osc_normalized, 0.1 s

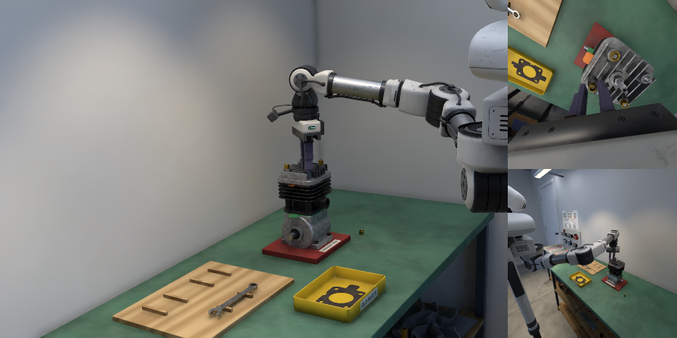R 776 -253 252, 0 0 -100, 70 -71 0, 20. Base. Camera -61 1241 680, 54 -80 -25, -84 -55 -6

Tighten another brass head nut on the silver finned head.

[-0.003, 0.000, 0.000, -0.002, 0.001, 0.356, 0.64, 0.000, 0.000, 0.000]
